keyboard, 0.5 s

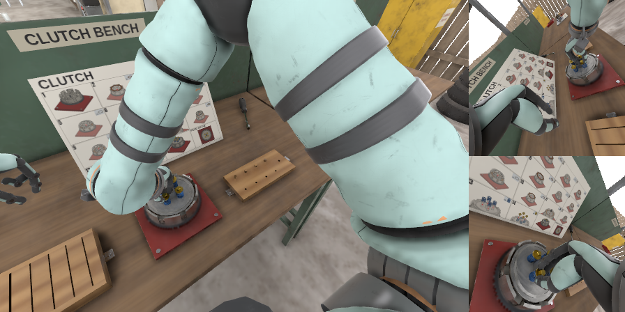R -152 425 280, 0 100 0, 15 0 99, 13, tips 12 26 104, 20 48 105, 5 54 106. L -363 329 210, 1 100 0, -39 1 -92, 5, tips 13 -27 105, 13 -52 106, 6 -37 62. Base. Head -29 41. Camera 551, 3 71 70, 100 -5 0

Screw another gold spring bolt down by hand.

R> s1 q38 z5 thumb 1 1 0 index 0 0 1 middle 0 -2 0
